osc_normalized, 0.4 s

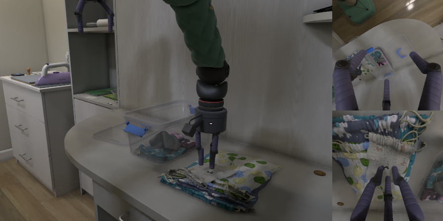R 675 -112 42, -1 0 -100, -59 81 1, 24. L 568 262 380, 0 0 -100, 0 100 0, 102. Camera 115 -505 360, 69 68 -25, 70 -71 0

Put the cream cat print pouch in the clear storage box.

[0.003, 0.001, -0.088, -0.001, -0.004, -0.001, 0.99, 0.000, 0.000, 0.000, 0.000, 0.000, 0.000, -1.00]
